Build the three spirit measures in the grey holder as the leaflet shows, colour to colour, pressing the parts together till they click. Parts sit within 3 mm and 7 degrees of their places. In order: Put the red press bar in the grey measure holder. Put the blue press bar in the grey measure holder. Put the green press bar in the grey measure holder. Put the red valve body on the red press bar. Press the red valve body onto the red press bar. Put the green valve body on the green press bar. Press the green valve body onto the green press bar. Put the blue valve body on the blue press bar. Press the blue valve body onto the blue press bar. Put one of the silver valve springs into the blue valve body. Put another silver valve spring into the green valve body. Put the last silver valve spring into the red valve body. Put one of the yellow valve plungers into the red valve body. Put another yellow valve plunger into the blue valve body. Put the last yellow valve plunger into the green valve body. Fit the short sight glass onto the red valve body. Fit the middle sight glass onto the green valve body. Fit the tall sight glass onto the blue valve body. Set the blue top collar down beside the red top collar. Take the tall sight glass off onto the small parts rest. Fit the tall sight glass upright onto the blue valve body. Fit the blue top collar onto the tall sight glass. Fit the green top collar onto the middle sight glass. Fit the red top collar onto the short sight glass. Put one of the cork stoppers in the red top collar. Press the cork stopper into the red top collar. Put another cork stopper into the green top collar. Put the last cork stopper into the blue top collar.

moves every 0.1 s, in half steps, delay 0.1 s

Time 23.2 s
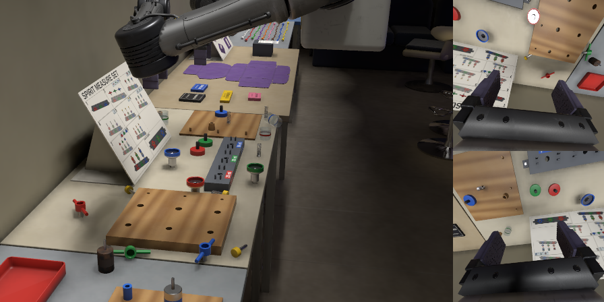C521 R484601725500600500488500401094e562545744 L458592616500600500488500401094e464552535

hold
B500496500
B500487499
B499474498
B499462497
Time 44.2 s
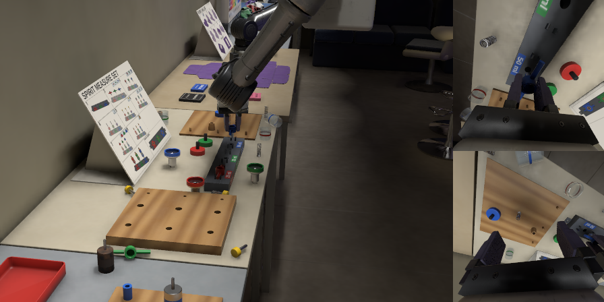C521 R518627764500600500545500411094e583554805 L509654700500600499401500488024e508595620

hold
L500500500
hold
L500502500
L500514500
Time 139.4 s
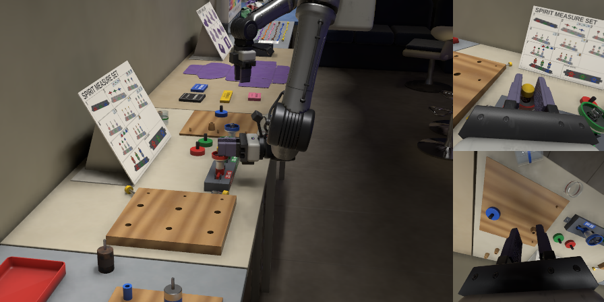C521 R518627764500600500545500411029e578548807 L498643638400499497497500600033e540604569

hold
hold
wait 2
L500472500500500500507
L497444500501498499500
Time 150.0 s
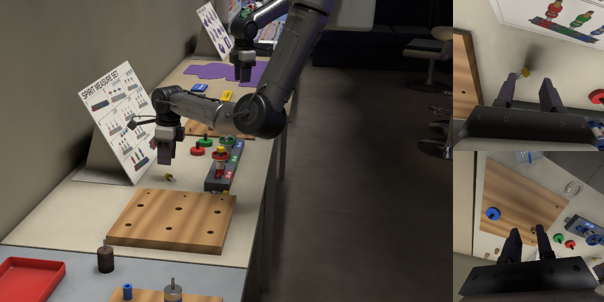C521 R518627764500600500545500411029e578548807 L461656642495600501526500596044e521602585

L499500504501570501500e451464459
L499502504501568501500e435452452
L499510499501554501500e445456465
L501518499500538500500e460468481
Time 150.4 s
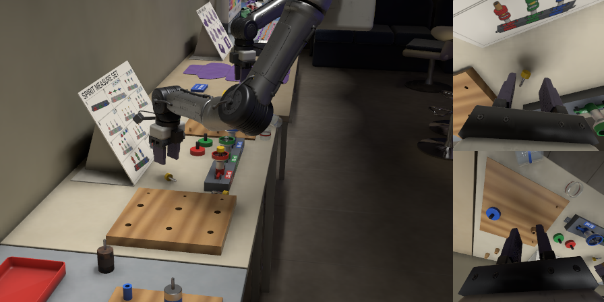C521 R518627763500600500545500411029e578548807 L460657643495600505570500571044e510594577

L503514500500520500500e477482492
hold
hold
L499528501e493498507
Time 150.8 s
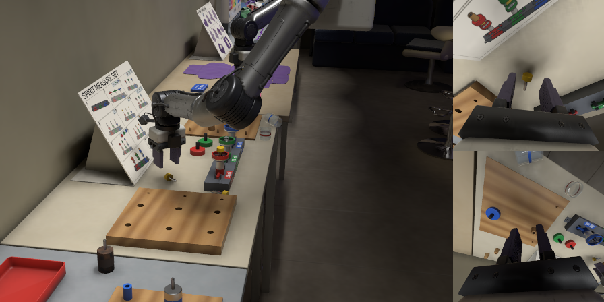C521 R518627763500600500545500411029e578548807 L461659643495600505579500561044e507592575

L499554501e488496516
L500554500e488498516
L501540499500502500500e492498512
L500520497
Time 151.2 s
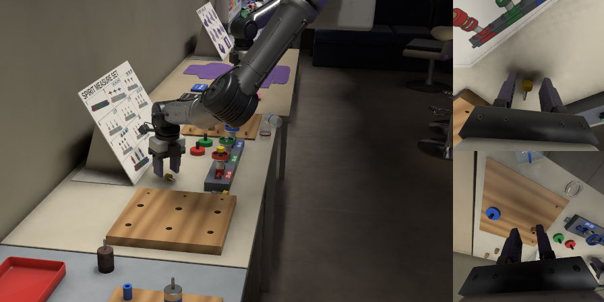C521 R518627764500600500545500411029e578548807 L461669643496600505579500561044e505591579

R500500500
hold
L500500500500500500460
L500500500500500500460
L500500500500500500460
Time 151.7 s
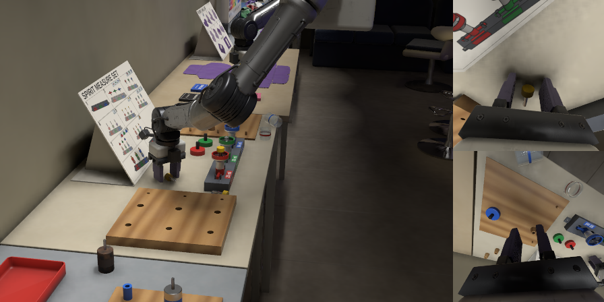C521 R518627764500600500545500411029e578548807 L461670643496600505579500561043e505591579

L500500500500500500460
L500500500500500500466
hold
hold
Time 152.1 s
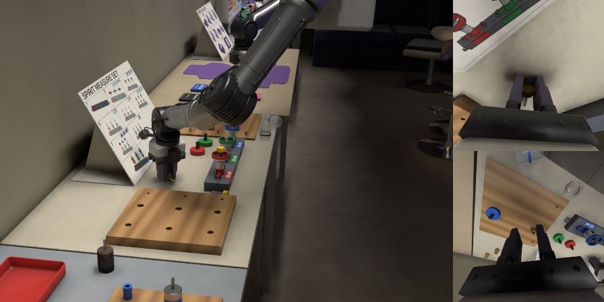C521 R518627764500600500545500411029e578548807 L461670643496600505579500561020e505591579

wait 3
L503474506501498501500e485484483
L507446513507498504500e482474467
L522428532519494515500
L545426557533488526500
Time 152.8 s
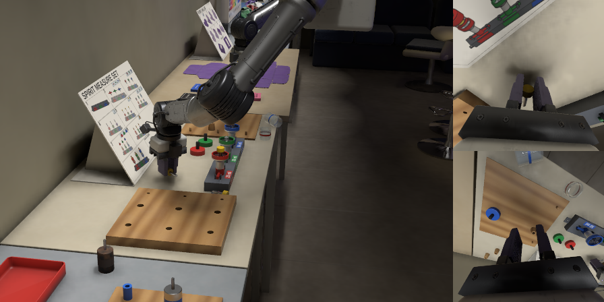C521 R518627764500600500545500411029e578547807 L462662645492599509578500562020e503588573

L564440577543484536500
L566452587549484544500
L568458592549484547500e605562506
L569456590548482548500
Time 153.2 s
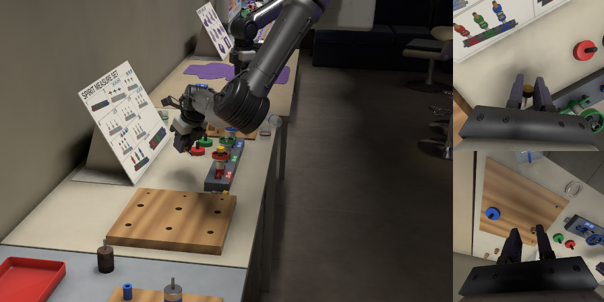C521 R518627763500600500545500411029e578548807 L474650662463585537571500570020e520597569

L566458585545482548500
L562458578542484548500
L557462568537486546500
L553466561529486542500
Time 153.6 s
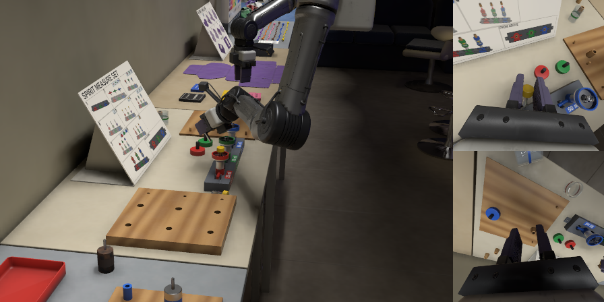C521 R518627764500600500545500411029e578548807 L488641679433552553562500579020e547608579

L548470557527486539500e609520568
L550472555527486539500e564510561
L553472558525488540500e513506551
L551470557525488540500e489506553
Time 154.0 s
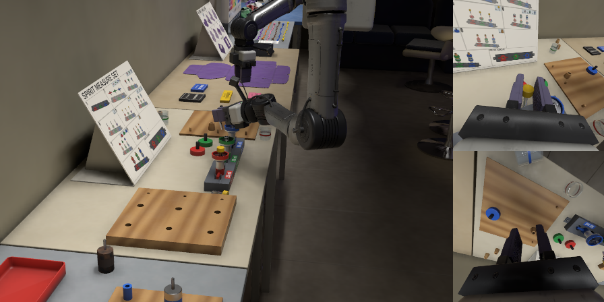C521 R518627764500600500545500411029e578548807 L499634692417519552553500585020e561611592

L541482547521490533500
L533498534516494526500
L519504518
L504502507503500506500
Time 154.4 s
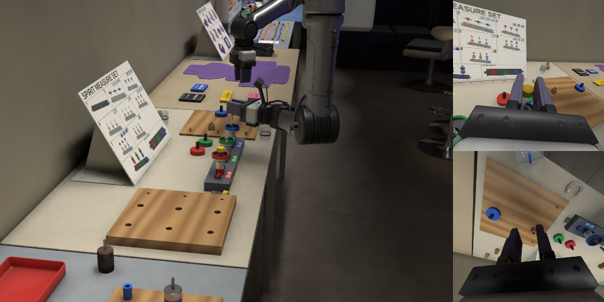C521 R518627764500600500545500411029e578548807 L508632701412492548548500588020e559612602

hold
hold
L500512500499500501500
L499526499497500503500
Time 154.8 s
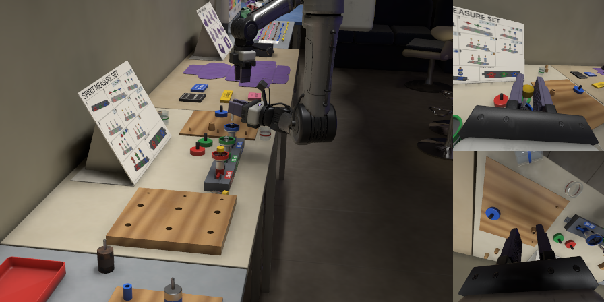C521 R518627764500600500545500411029e578548807 L508632701413491548548500588020e558612602

L500532500
L500532500
L500532500
L500530500
